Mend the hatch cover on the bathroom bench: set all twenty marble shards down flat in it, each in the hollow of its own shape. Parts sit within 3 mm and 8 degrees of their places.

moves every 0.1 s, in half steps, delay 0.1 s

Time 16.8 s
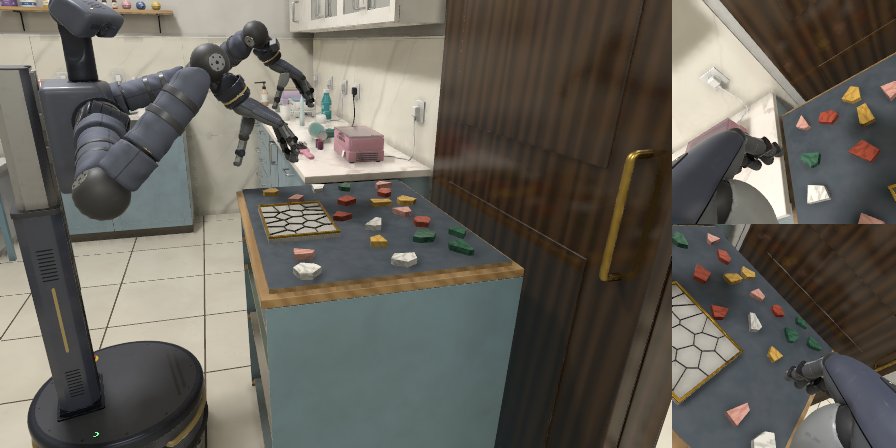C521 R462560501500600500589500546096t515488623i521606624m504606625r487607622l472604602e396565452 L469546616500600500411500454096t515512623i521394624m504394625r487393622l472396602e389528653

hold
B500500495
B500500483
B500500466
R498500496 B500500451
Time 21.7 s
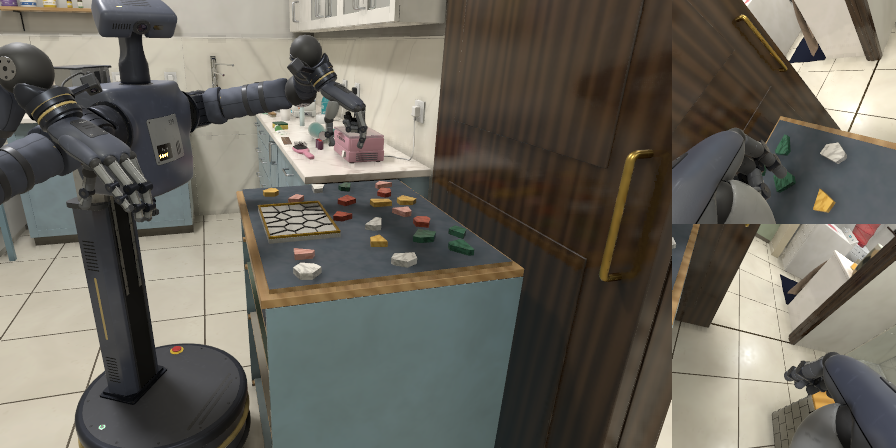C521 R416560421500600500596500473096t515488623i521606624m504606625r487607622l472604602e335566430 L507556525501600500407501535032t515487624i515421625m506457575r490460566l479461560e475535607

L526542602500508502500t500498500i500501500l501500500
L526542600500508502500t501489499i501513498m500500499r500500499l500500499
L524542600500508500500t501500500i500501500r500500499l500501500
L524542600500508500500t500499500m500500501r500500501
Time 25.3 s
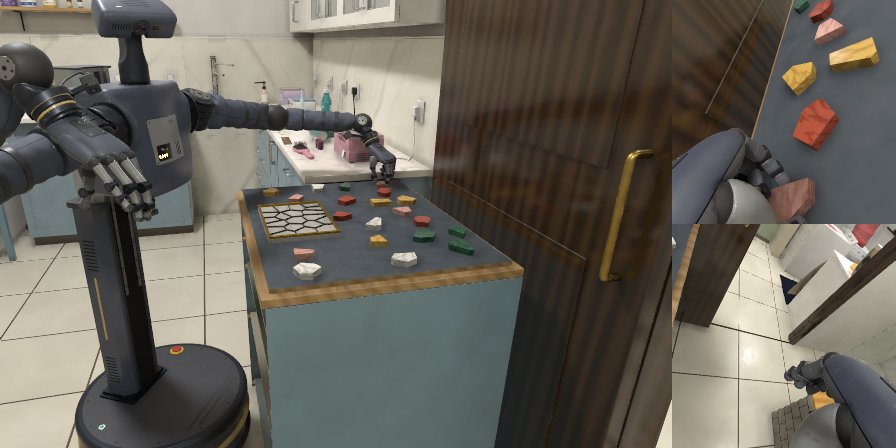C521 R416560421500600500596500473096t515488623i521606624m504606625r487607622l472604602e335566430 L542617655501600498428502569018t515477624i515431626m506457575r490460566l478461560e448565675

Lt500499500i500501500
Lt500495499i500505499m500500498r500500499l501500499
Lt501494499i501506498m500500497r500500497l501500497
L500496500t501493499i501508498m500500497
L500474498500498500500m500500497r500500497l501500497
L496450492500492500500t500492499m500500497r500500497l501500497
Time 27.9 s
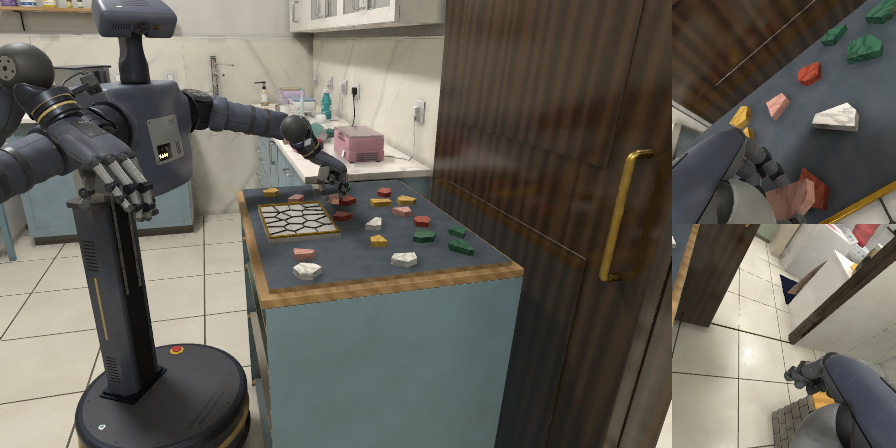C521 R416560421500600500596500473096t515488623i521606624m504606625r487607622l472604602e335566430 L497605568502600500406502467015t515475624i515433625m506455563r490457555l478458551e471568639

L471524444500470500500e527476419
L482528463500474502500e520472441
L491518483500484502500e510480467
hold
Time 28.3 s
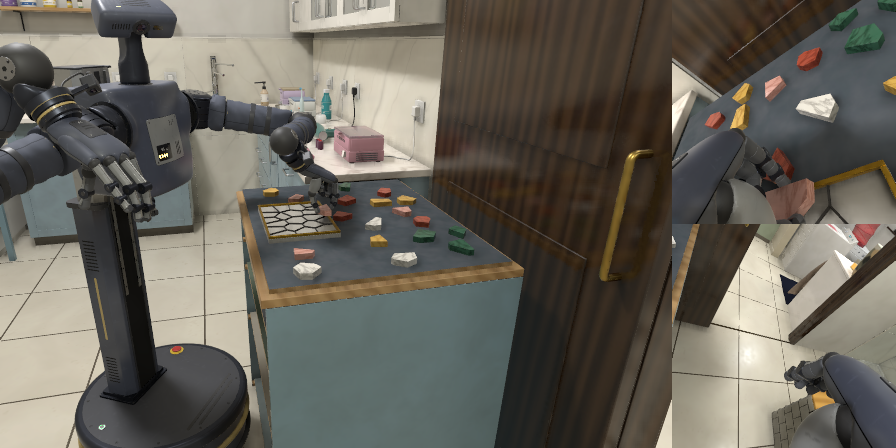C521 R416560421500600500596500473096t515488623i521606624m504606625r487607622l472604602e335566430 L493609560502600502413502451015t515475624i515433625m506455563r490457555l478458551e474564628

L500500500498498500500
hold
L500500500500500500500
L500500500502500500500
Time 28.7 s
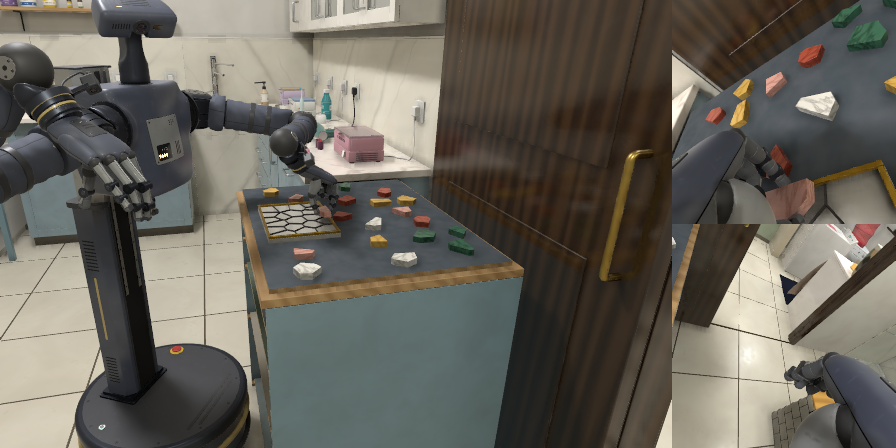C521 R416560421500600500596500473096t515488623i521606624m504606625r487607622l472604602e335566430 L493609559502600501414502449015t515475624i515433625m506455563r490457555l478458551e475564626

L500510496506500496500e503494484
L498518492512500493500e506486468
L498522492514502493500e506482466
L500518496514502493500e506482472
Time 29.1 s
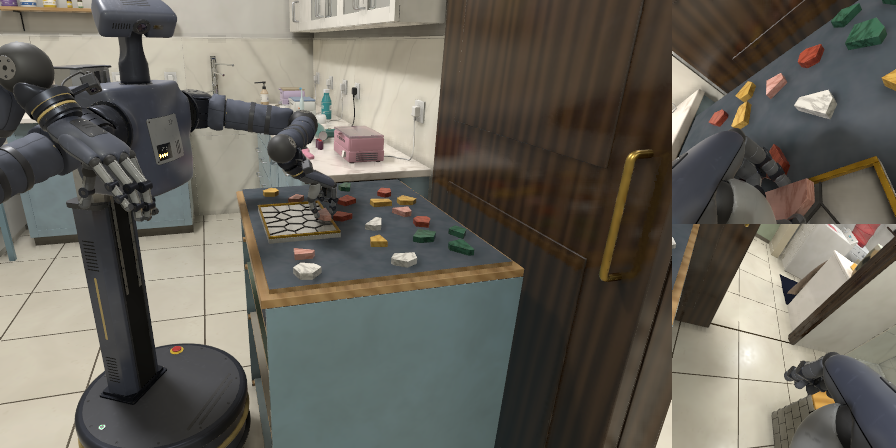C521 R416560421500600500596500473096t515488623i521606624m504606625r487607622l472604602e335566430 L493612558505600507414508450015t515475624i515433625m506455563r490457555l478458551e475562623

L500510500t500489498i502512497e503488482
hold
L500500500500500500500
hold
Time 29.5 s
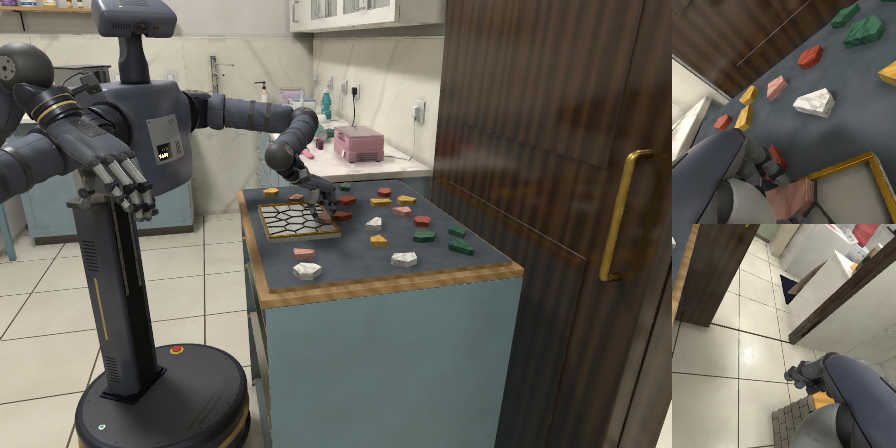C521 R416560421500600500596500473096t515488623i521606624m504606625r487607622l472604602e335566430 L493614558508599512414513451016t515475624i515433625m506455563r490457555l478458551e476560619

Lt500491498i501509498
Lt500497499i500503499e502492502
L498500502t500501500i500499500
L498498502t500502500i500498500e502480500
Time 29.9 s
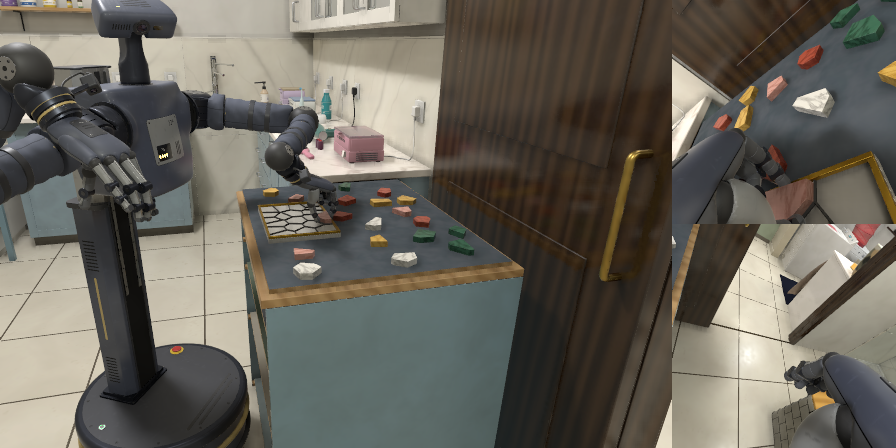C521 R416560421500600500596500473096t515488623i521606624m504606625r487607622l472604602e335566430 L493614558508599512414513451016t514475624i515432626m506455563r490457555l478458551e476559619

L500492502498500502500t500504500i500497500e502472502
L504472504490504507500t500505500i500496500e500460526
L506454506481514513500t500511500i500489500m500501505r500502504l500502504
L506462504485552511500t501511500i501488500m500502507l500501503
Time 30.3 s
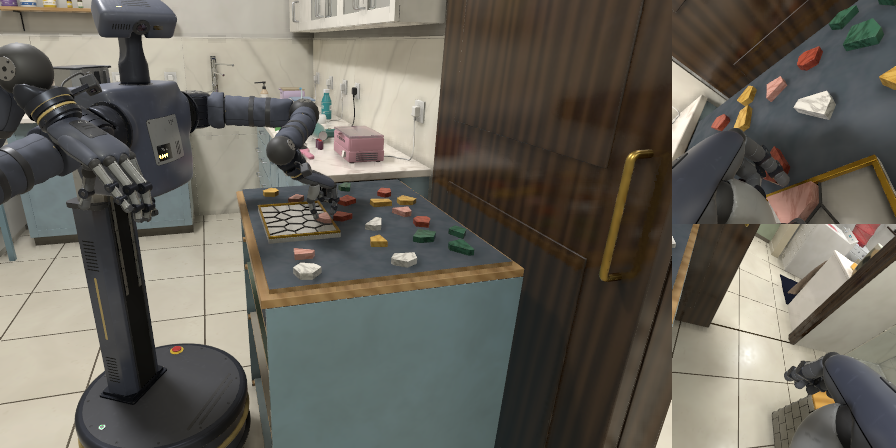C521 R416560421500600500596500473096t515488623i521606624m504606625r487607622l472604602e335566430 L493610559505600507412507452023t514479624i515428626m506455563r490457556l478458551e476554621

L502484502494590506500m500502507r500502507l501502506
L500498502498608502500i500496500m500500506e470484602
L502498502500606500500t500501500m500500504r500500502l500500503
L521488511500582500500m500500503r500500502l500500502
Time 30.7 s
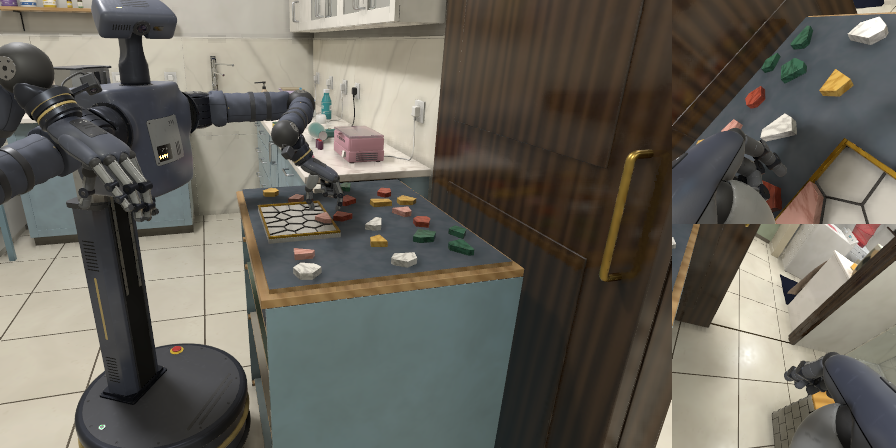C521 R416560421500600500596500473096t515488623i521606624m504606625r487607622l472604602e335566430 L494607559501600501401501513037t515489624i515417626m506457572r490459563l479460557e473549640

L547480521498554502500m500500502r500500502l500501502
L570484530498538504500l501501502e475488545
L584492535498534502500r500500502e480492535
L594498542498534500500e484500525
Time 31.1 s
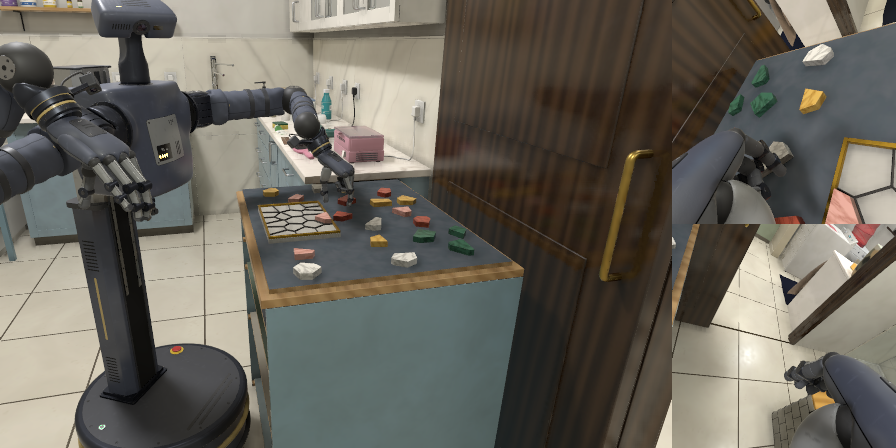C521 R416560421500600500596500472096t515488623i521606624m504606625r487607622l472604602e335566430 L505604563500600500414500550037t515489624i515417626m506456574r490459565l479461559e466547654

L598502544500534498500r500501501e491502513
L600500544500534498500
L600500542500534498500
L600510544498534498500
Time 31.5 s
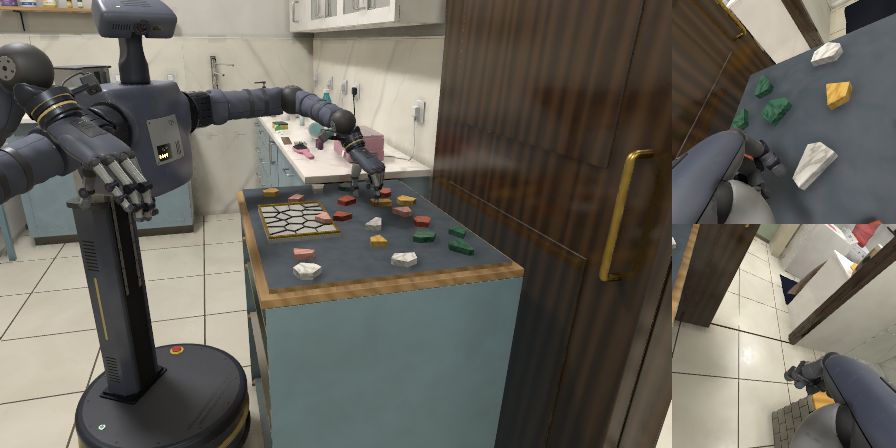C521 R416560421500600500596500473096t515488623i521606624m504606625r487607622l472604602e335566430 L526604572500600500428500570037t515489624i515417626m506456574r490460566l479461559e465547657

L598516544498534498500
L590522539500534498500
L578524533500534498500
L559528526500534498500
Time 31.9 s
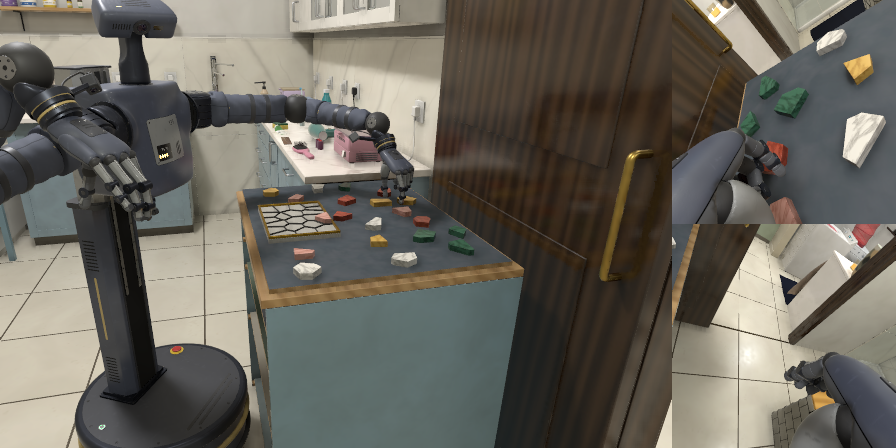C521 R416560421500600500596500473096t515488623i521606624m504606625r487607622l472604602e335566430 L545607580500600498448501585037t515489624i515417626m506456574r490460566l479461559e469553649

L541528520500530498500
L521518511500518498500
hold
hold
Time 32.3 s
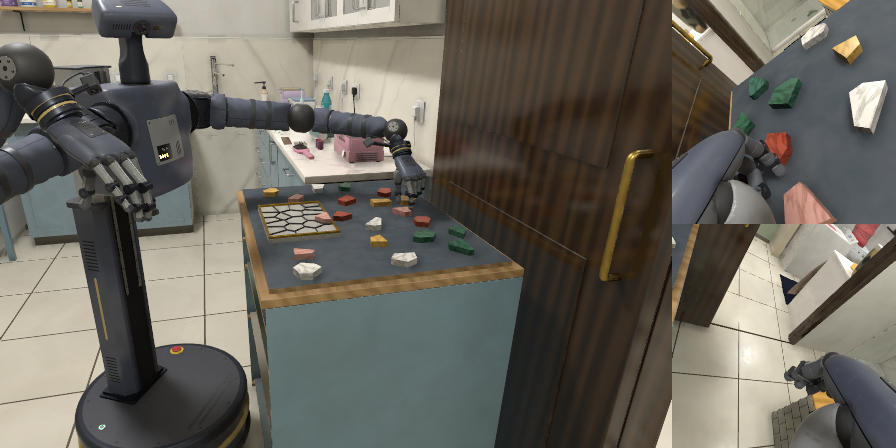C521 R416560421500600500596500473096t515488623i521606624m504606625r487607622l472604602e335566430 L553612583500600498463502593037t515489624i515417626m506456574r490460566l479461559e473559636

L500500502
L500504502t500496500i500503500
L500516502t500495500i500504500
L500528502i500504500
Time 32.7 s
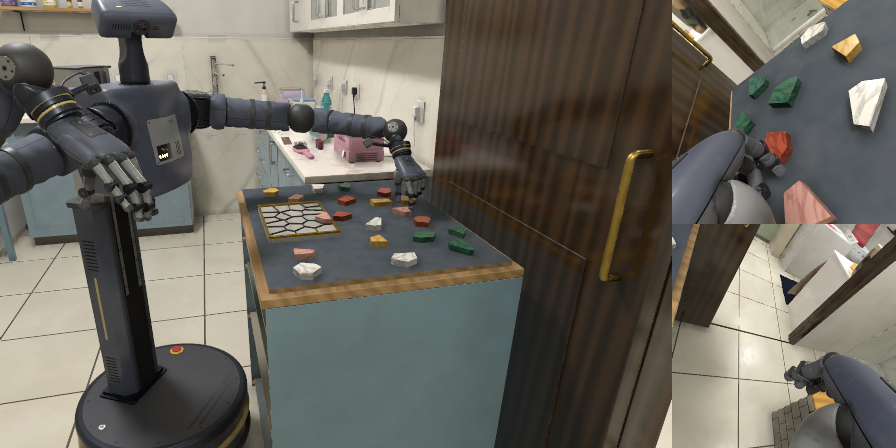C521 R416560421500600500596500473096t515488623i521606624m504606625r487607622l472604602e335566430 L553612584501600498463502593035t515487624i515419626m506456574r490460566l479461559e473559636

L500526502t500496500i500505500
L500516500t500496500i500505500
Li500506500
Lt500496500i500506500
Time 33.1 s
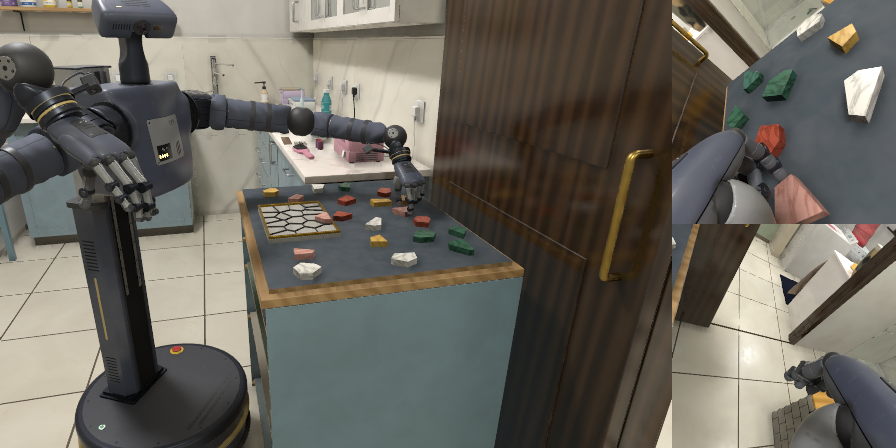C521 R416560421500600500596500473096t515488623i521606624m504606625r487607622l472604602e335566430 L553617584501600498463502593027t515483624i515424626m506456574r490460566l479461559e473561636

Lt500499500i500503500
Lt501495499i501506499m500500499r500500499
Lt500490499i501510498m500500497r500500497l500500498
Lt501488498i502512497l501500497
Li501511498m500500497r500500497
L500496500t501487498i501512498m500500497r500500497l501499497
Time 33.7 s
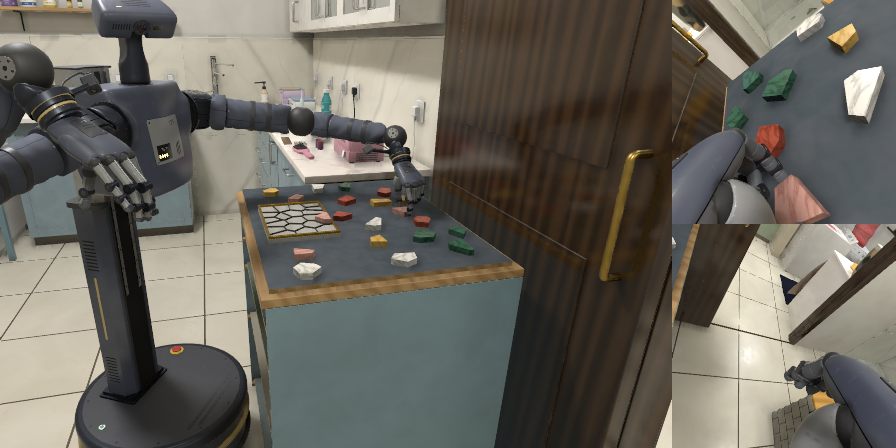C521 R416560421500600500596500473096t515488623i521606624m504606625r487607622l472604602e335566430 L553617584501600498463502593025t515482624i515427625m506456571r490460563l479461557e473561635

L498474500500496500500m500500497r500500497
L492450498500490500500m500500497r500500497l500500498e494468530
L477444491500480500500m500500497r500500497l500500498e487460551
L457452481500468500500
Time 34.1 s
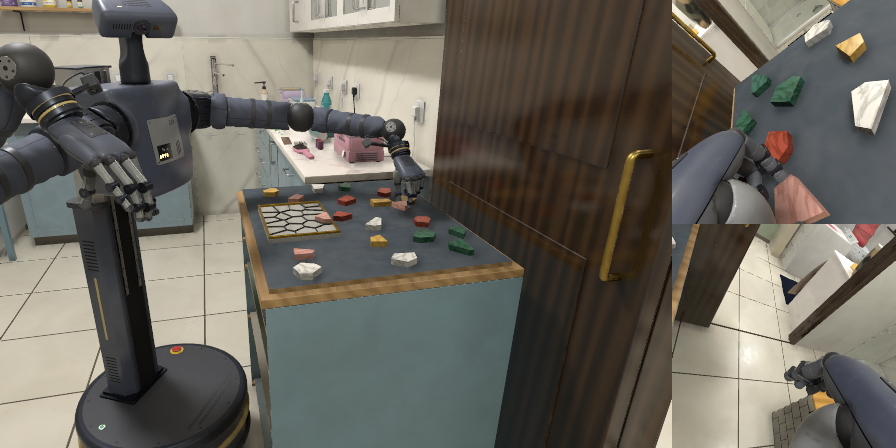C521 R417560421500600500596500473096t515488623i521606624m504606625r487607622l472604602e335566430 L552610583501600498458502591025t515481624i515427626m506456568r490460560l479460554e473558638

L438466472500464500500m500500497r500499498l500499498
L424476465500462500500
L414488459500462500500
L412496457498462500500m500499498r499499499l500499499
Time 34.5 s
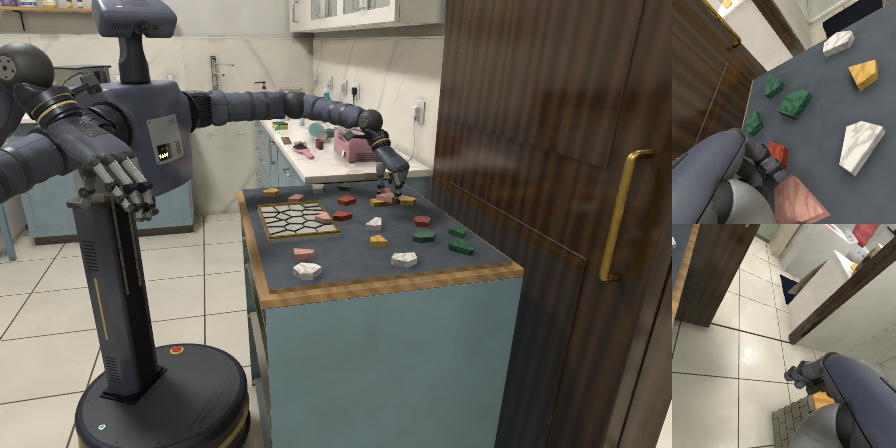C521 R416560421500600500596500473096t515488623i521606624m504606625r487607622l472604602e335566430 L538604577502600499436502577025t515481624i515427626m506456565r490459558l479460552e468550652

L410500457498462502500
L410500459500462502500
L410500459500462502500r500499499e505484490
L412500457500462502500
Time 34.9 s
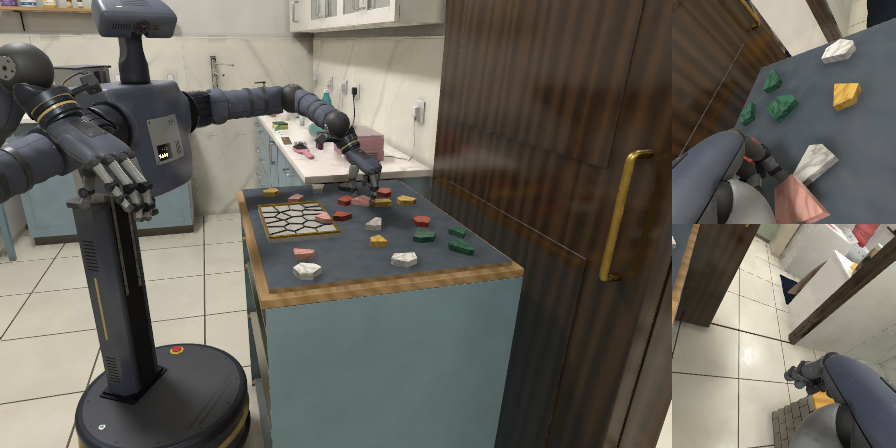C521 R416560421500600500596500473096t515488623i521606624m504606625r487607622l472604602e335566430 L519604569502600499418502557025t515481624i515427626m506455563r490459557l478459551e465546656

L412498457500462500500
L412498457500462500500
L412500459498462502500
L412500459498462502500e528496426
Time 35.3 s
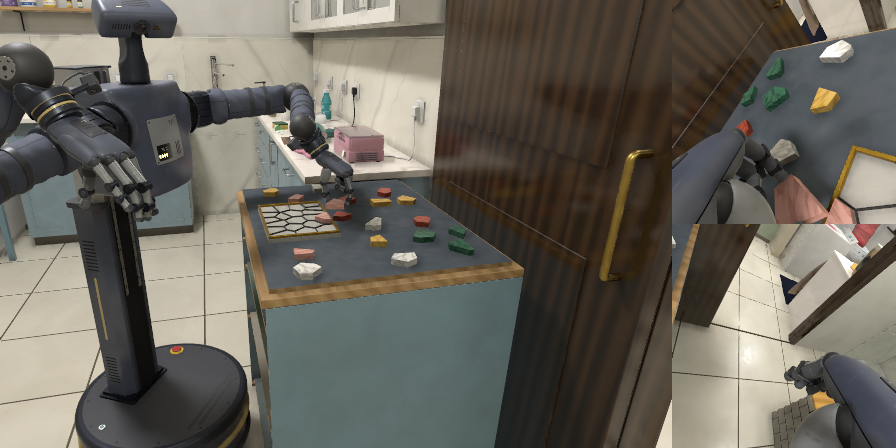C521 R416560421500600500596500473096t515488623i521606624m504606625r487607622l472604602e335566430 L500604560503600500405503532025t515481624i515427626m506455563r490458556l478459551e468544650

L410502459500462500500e531494414
L410500459502462500500e530498400
L412498457500462502500e525502391
L412504459500462502500e517496383
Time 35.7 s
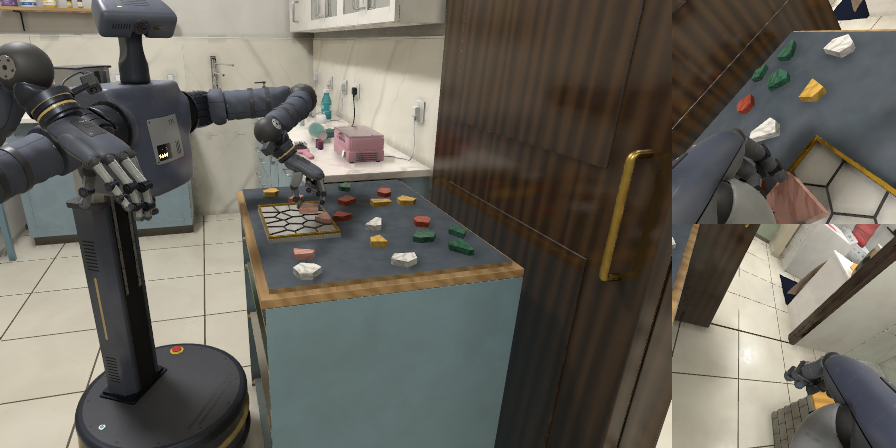C521 R416560421500600500596500473096t515488623i521606624m504606625r487607622l472604602e335565430 L481604552503600500400503505025t515481624i515427626m506455563r490458556l478459551e474544633

L420508461500462502500e507478380
L432514468500462502500e499470390
L447524477502462502500e494480405
L465526484502466500500e491490423
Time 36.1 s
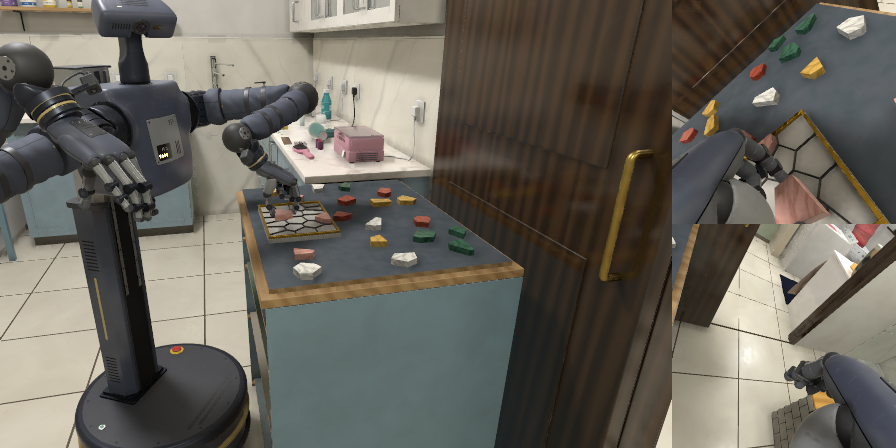C521 R416560421500600500596500473096t515488623i521606624m504606625r487607622l472604602e335566430 L465606544502600500403502477025t515481624i515427626m506455563r490458556l478459551e476540610

L483518491500480500500e494494460
hold
hold
hold
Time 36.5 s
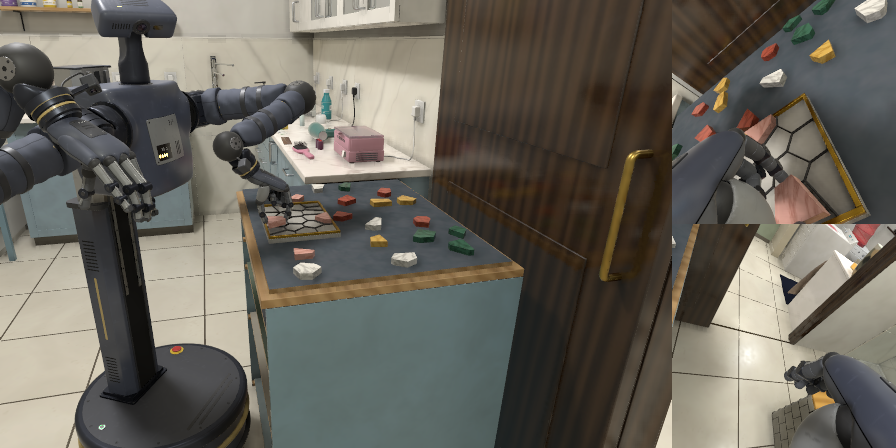C521 R416560421500600500596500473096t515488623i521606624m504606625r487607622l472604602e335566430 L462609543502600501406502465025t515481624i515427626m506455563r490458556l478459551e475539599

L502508502500500504500
L502518502498500508500
L504522502497498510500
L502518502498498508500
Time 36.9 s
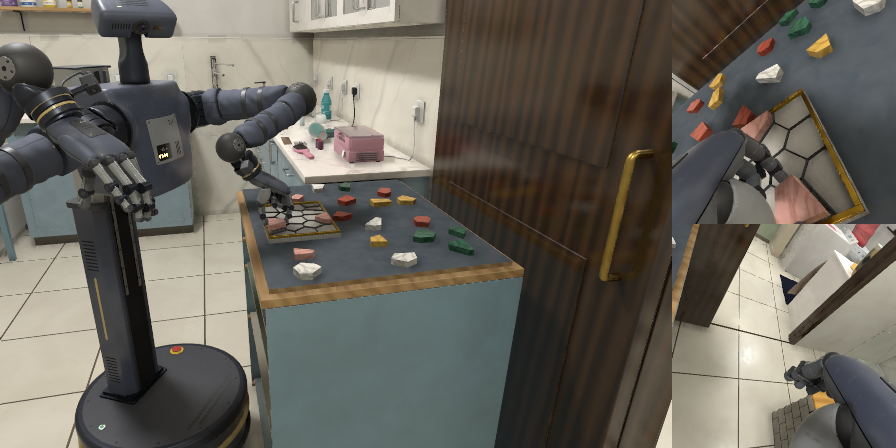C521 R416560421500600500596500473096t515488623i521606624m504606625r487607622l472604602e335566430 L462612543499600500406499465025t515481624i515427626m506455563r490458556l478459551e475540601

hold
L500502500
hold
hold
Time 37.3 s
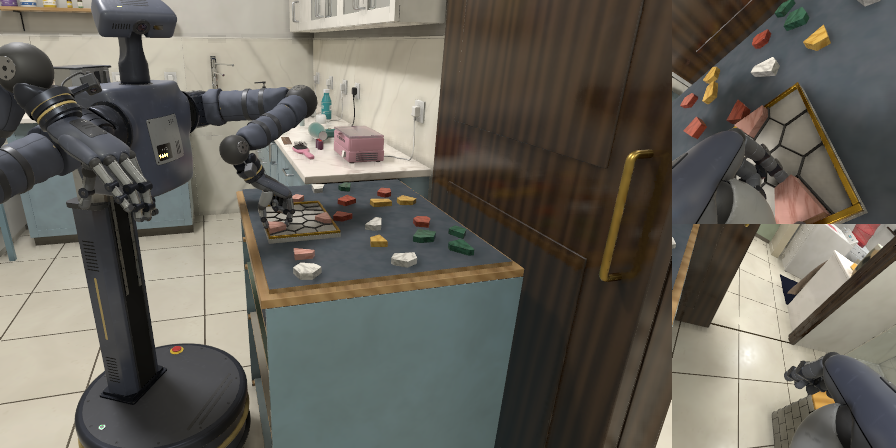C521 R416560421500600500596500473096t515488623i521606624m504606625r487607622l472604602e335566430 L462614543496600499407496465025t515481624i515427626m506455563r490458556l478459551e476542602

Lt500490498i501510498r500499500
Lt500497500i500503500
L498498500t500501500i500499500r500501500
L500492500t500502500i500498500r500501500
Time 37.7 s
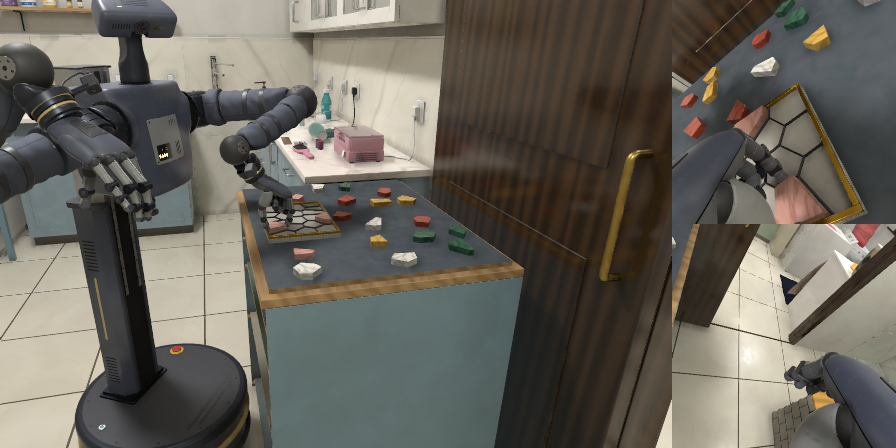C521 R416560421500600500596500473096t515488623i521606624m504606625r487607622l472604602e335566430 L462614543496600499407496465027t515483625i515426626m506455563r490458556l478459551e476542602

L502472500t500503500i500497500
L508452498498502498500t500504500i500496500
L528454494496504496500t500505500i500493500m500501505r500501504l500501501e497458518
L551468491494504496500t500503500m500502507l500502505e493448520
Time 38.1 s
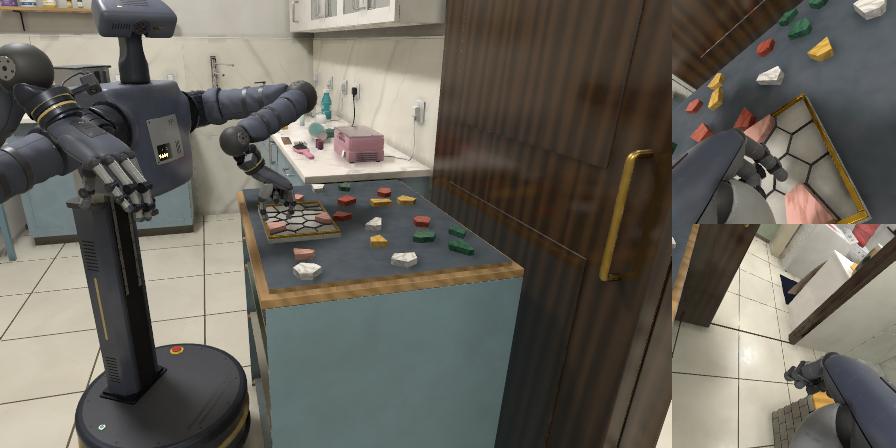C521 R416560421500600500596500473096t515488623i521606624m504606625r487607622l472604602e335566430 L463607542497600498406497466032t515486625i515423626m506455563r490459556l478459551e475539603

L575484484492506496500m500501509r500501507l500501504e495464524
L591494481492506496500l500501503e499488524
L603500480492506496500m500499504r500500504l500500502e503504524
L609500478492508496500r500500502e505520520
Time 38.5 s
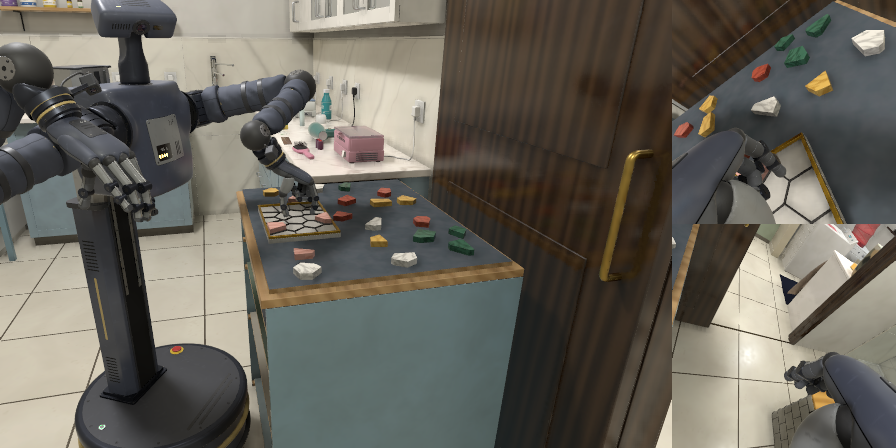C521 R416560421500600500596500473096t515488623i521606624m504606625r487607622l472604602e335566430 L480604539500600494405498469035t515488624i515418626m506457572r490460563l478460556e475532608

L609500478492508494500r500500502l501500502
L610502477492506494500m500500501
L610508477492506494500l501500502
L610518477492506496500
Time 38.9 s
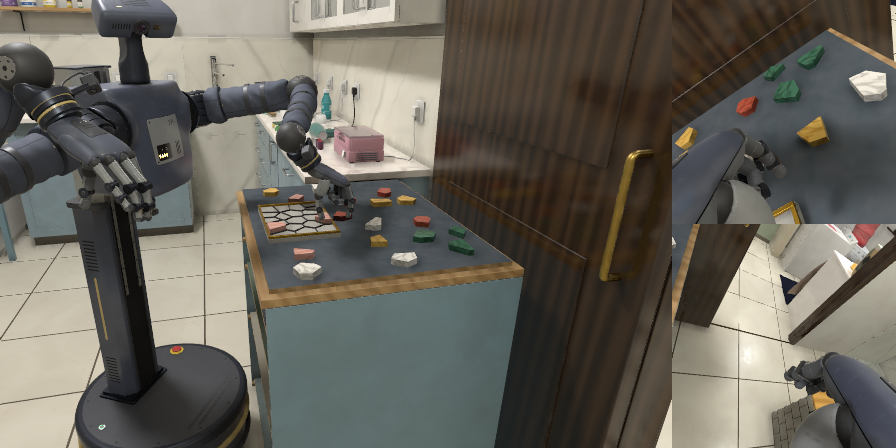C521 R416560421500600500596500473096t515488623i521606624m504606625r487607622l472604602e335566430 L504604533503599489403500474036t515488624i515418626m506456574r490460566l479461558e476536611

L599524480492506496500e503528488
L585526483490506493500e503526484
L563528486490506493500e503528488
L543530491492506496500e502528492
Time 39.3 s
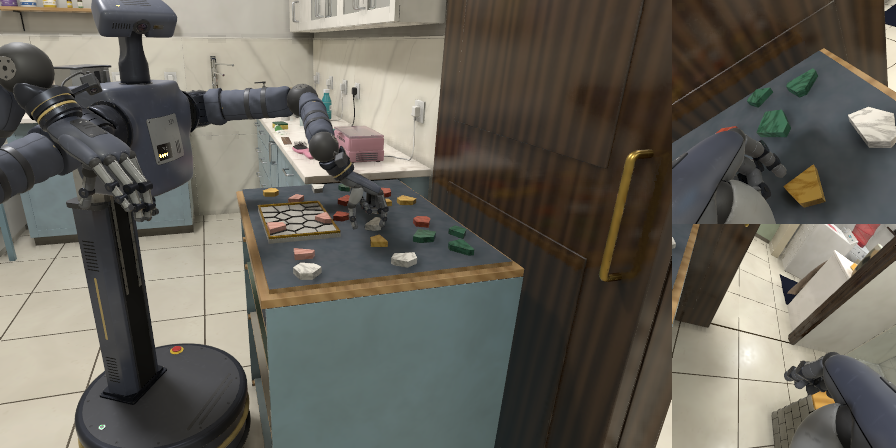C521 R416560421500600500596500473096t515488623i521606624m504606625r487607622l472604602e335565430 L524609529505598483402501479036t515488624i515418626m506456574r490460566l479460559e476542608

L522522495e500516498
L508508498498502498500
hold
hold
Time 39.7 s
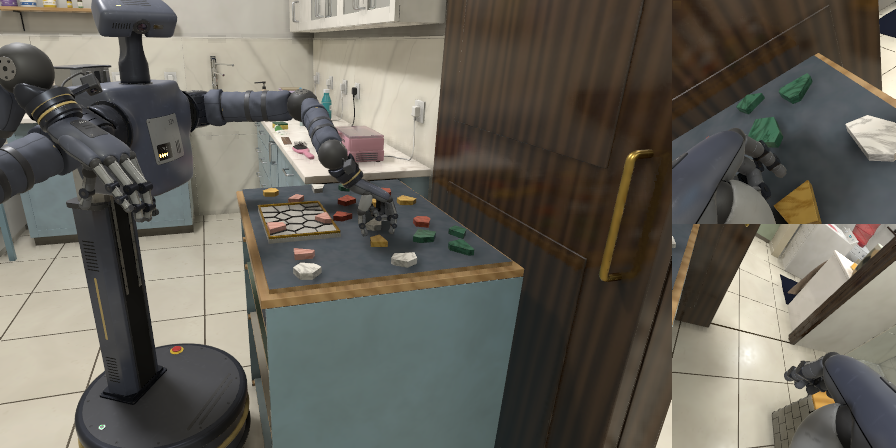C521 R416560421500600500596500473096t515488623i521606624m504606625r487607622l472604602e335566430 L528612528506598480402502481036t515488624i515418626m506456574r490460566l479460559e476545608

L498516500t500496500i500504500
L498530500t500495500
L498528500i500505500
L500514500t500496500i500506500
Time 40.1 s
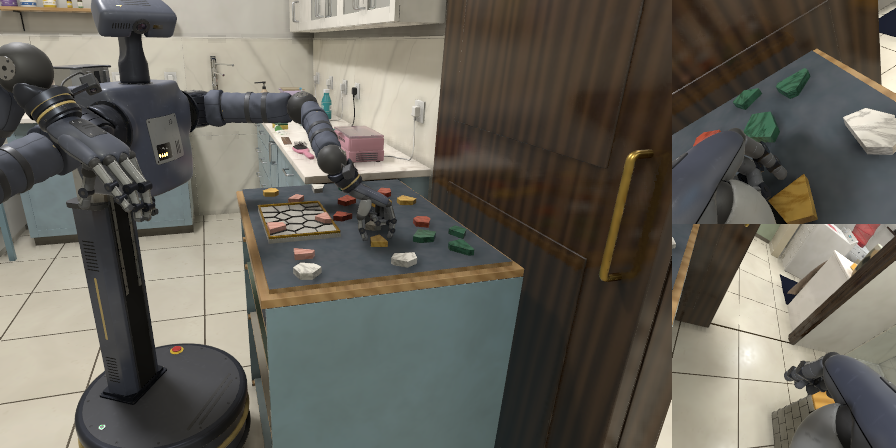C521 R416560421500600500596500473096t515488623i521606624m504606625r487607622l472604602e335565430 L527616528506598480402502481031t515485625i515421626m506456574r490460566l479460559e476547607

Lt500496500i500506500
Lt500496500i500506500
Lt500496500i500507500
L500500500t500496500i500507500
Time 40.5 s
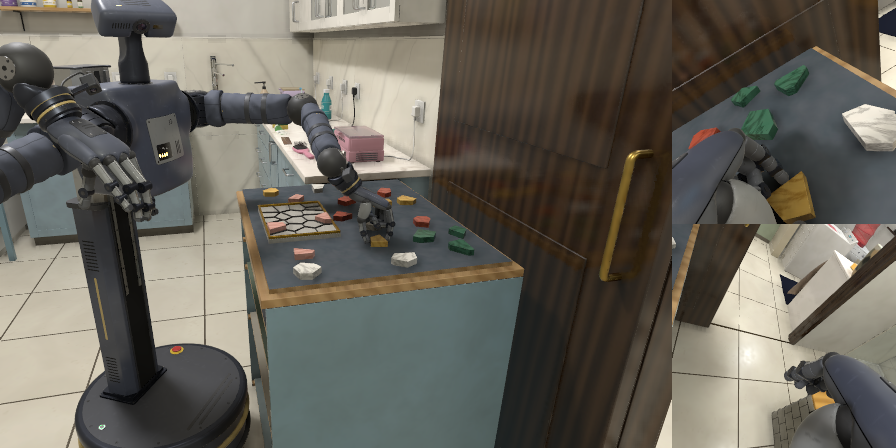C521 R416560421500600500596500473096t515488623i521606624m504606625r487607622l472604602e335565430 L527617528506598480402502481023t515480625i515428626m506456574r490460566l479460559e476548607

Lt500495500i500507500
Lt500499499i500503499
Lt500495499i501507498m500500499
Lt501490498i502510497m500500497r500500497l500500498
Lt501487498i502512497
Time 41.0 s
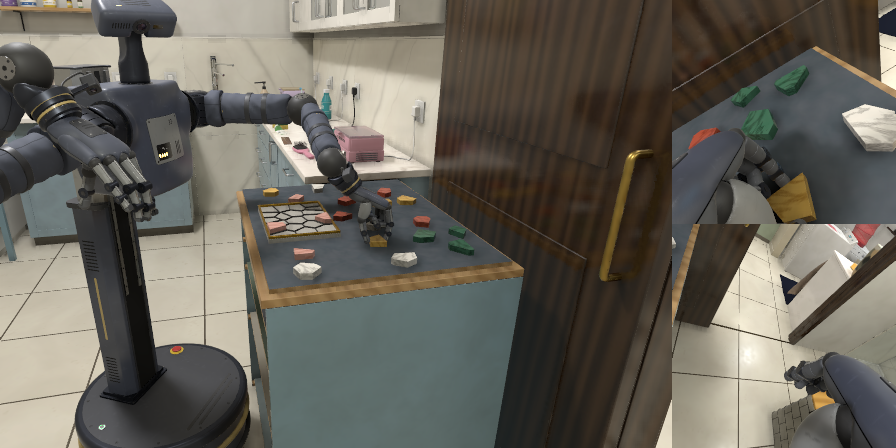C521 R416560421500600500596500473096t515488623i521606624m504606625r487607622l472604602e335565430 L527617528506598480402502481020t515479624i515432626m507456574r490460566l479460559e476548607

L500494500m500500497r500500497l501500497
L498472502500504500500m500500497r500500497
L494450504500510500500m500500497r500500497l501499498
L477446513500522500500m500500497r500500497l500500498e499464542
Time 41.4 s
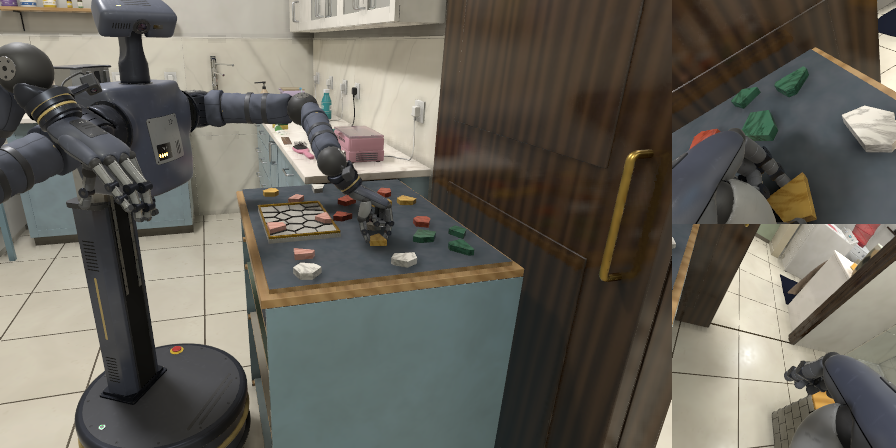C521 R416560421500600500596500473096t515488623i521606624m504606625r487607622l472604602e335565430 L527615528506598480402502482018t515478624i515433625m507456570r490460562l479460556e477547608

L459452522500534500500e496460564
L440466530500538500500m500500497r500500497l500500498
L428476534500540500500
L420488537500540500500
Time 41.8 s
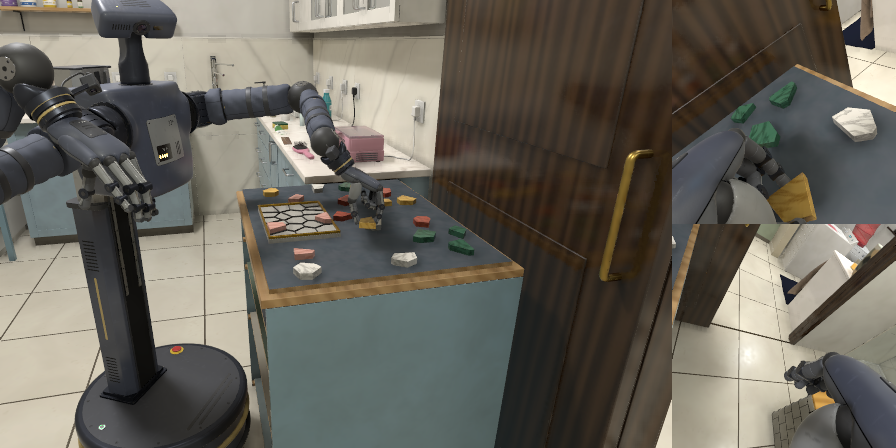C521 R416560421500600500596500473096t515488623i521606624m504606625r487607622l472604602e335566430 L517605532501598479400503507019t515478624i515433625m507456567r490460559l479460553e475540624

L414496539500540500500m500500497r500499498l500499498e483490579
L411500541500540502500e479490577
L413500541500540502500e478496571
L413500541500538502500m500499499r499498499l500499499e474496569
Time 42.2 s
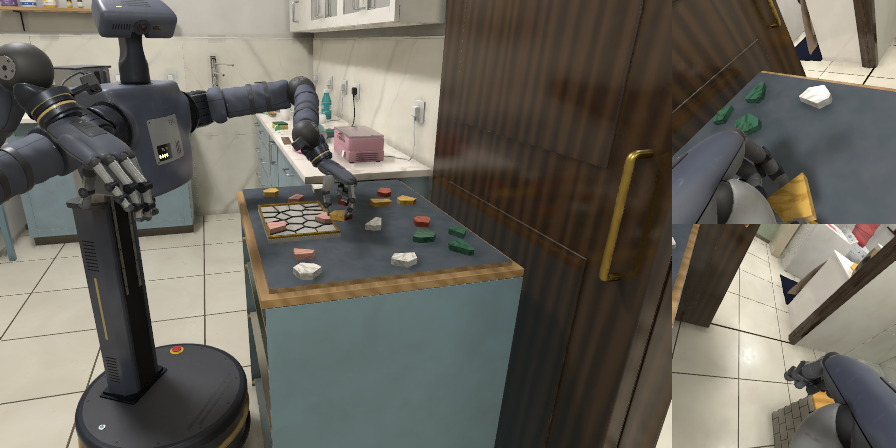C521 R416560421500600500596500473096t515488623i521606624m504606625r487607622l472604602e335566430 L499604541496598480407503536019t515478624i515433625m507456563r491459557l479459551e472538640

L411502541500538502500e472498564
L412502539500540502500e470500562
L414500539500540500500e468496560
L413500541500540500500
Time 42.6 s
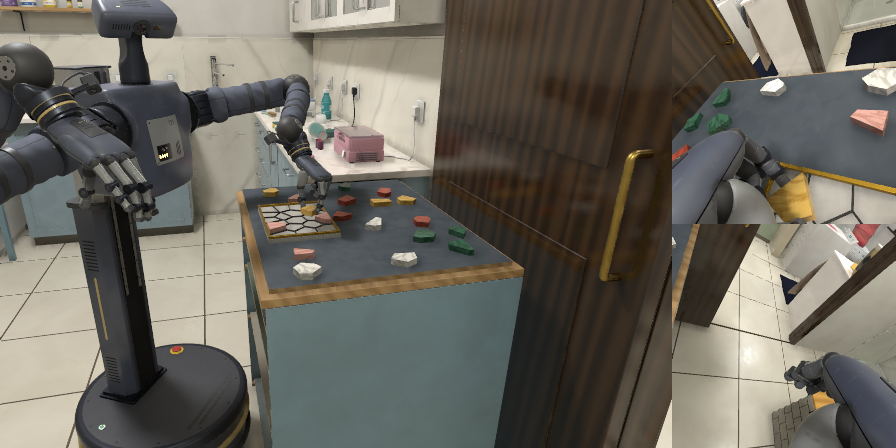C521 R416560421500600500596500473096t515488623i521606624m504606625r487607622l472604602e335566430 L480604550490598482421503561019t515478624i515433625m507455563r490458556l478458551e465538654

L416500539502540502500
L422508535502540502500
L432518530500538502500
L451526523500538500500
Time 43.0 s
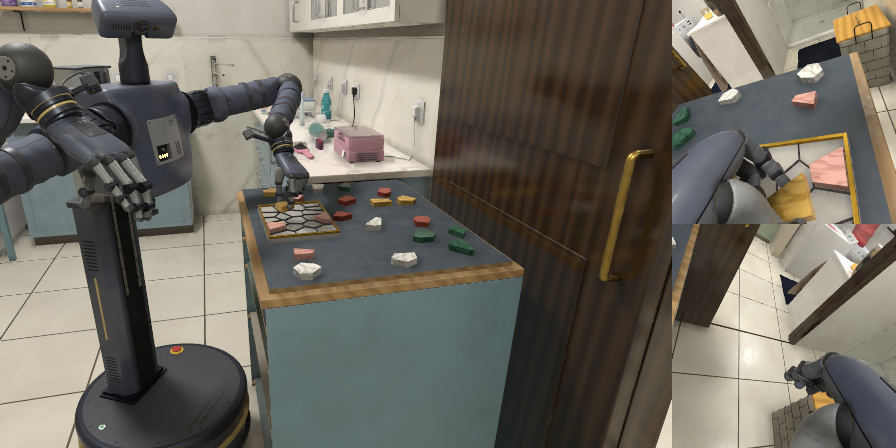C521 R416560421500600500596500473096t515488623i521606624m504606625r487607622l472604602e335566430 L464604557486598486439503579019t515478624i515433625m507455563r490458556l478458551e460538662

L467528516500534500500e491498512
L484518507500520502500
L494506502
hold
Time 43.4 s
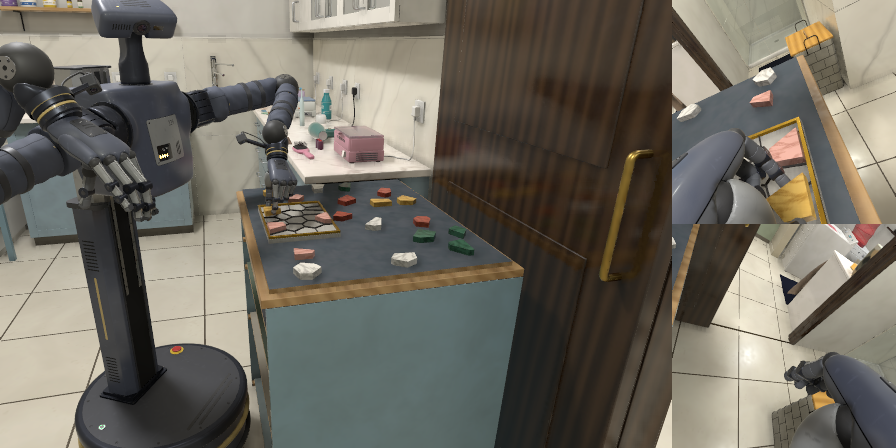C521 R416560421500600500596500473096t515488623i521606624m504606625r487607622l472604602e335566430 L456609561483598489458503591019t515478624i515433625m507455563r490458556l478458551e458539665

L500500500500500500500
L502502500t502487497r500499500
L502512500
L502520500
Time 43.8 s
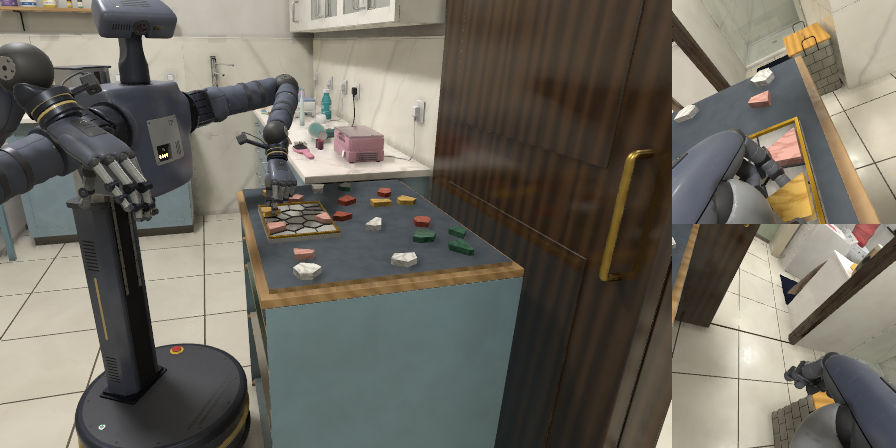C521 R416560421500600500596500473096t515488623i521606624m504606625r487607622l472604602e335566430 L456610561482598489458503591019t515478624i515433625m507455563r490457556l478458551e458539665

L504524500502500502500
L502520500
L500512500
hold
